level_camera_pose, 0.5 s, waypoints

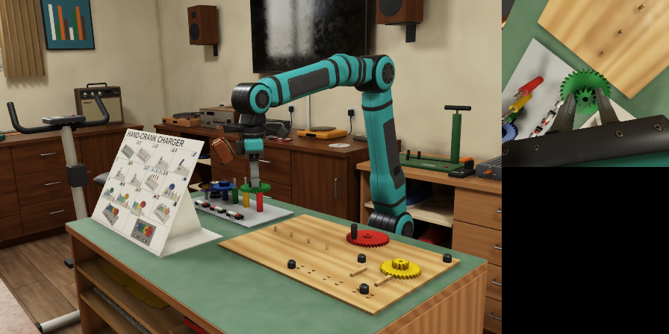R -2 311 1227, 0 100 -1, 4 -1 -100, 33. Camera 446, -1 22 98, 100 4 0
R499578557500600499504499400033

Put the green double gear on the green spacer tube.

R487568597500600501501501400023
